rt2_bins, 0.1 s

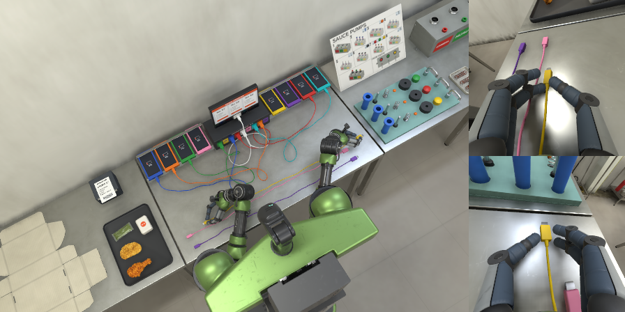R 424 -666 778, -19 -83 -52, -96 5 27, 19, tips 0 -19 145, 12 18 146, -12 18 146. L 415 159 778, -24 82 -51, 95 8 -32, 8, tips 0 12 145, 12 -18 146, -12 -8 143. Base. Camera -215 157 2608, 42 -13 -90, -47 -88 -10

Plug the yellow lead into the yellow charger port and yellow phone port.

0 128 128 128 128 128 128 214 128 128 128 128 128 128 128 128 128 128 128 128 128 128 128 255 128 128 128 128 128 128 128 128 128 128 128 128
